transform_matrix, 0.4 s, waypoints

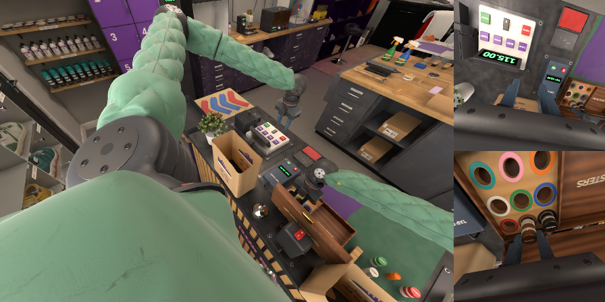R 533 140 967, -34 1 -94, -3 -100 0, 29. L 703 430 1133, 0 0 -100, 0 -100 0, 40. Base. Head 55 50. Camera 110 69 1693, 36 52 -77, 82 -57 -1
right matrix: 0.939 -0.029 -0.342 0.533 -0.028 -1.000 0.010 0.140 -0.342 0.000 -0.940 0.967; gripper: 0.029
left matrix: 1.000 0.001 -0.003 0.703 0.001 -1.000 -0.001 0.430 -0.003 0.001 -1.000 1.133; gripper: 0.040
base: 0.000 0.000 0.000
head: 0.959 0.872

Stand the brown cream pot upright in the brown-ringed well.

right matrix: 0.939 -0.029 -0.342 0.533 -0.028 -1.000 0.010 0.139 -0.342 0.000 -0.940 0.963; gripper: 0.026
left matrix: 1.000 0.001 -0.004 0.703 0.001 -1.000 -0.002 0.430 -0.004 0.002 -1.000 1.133
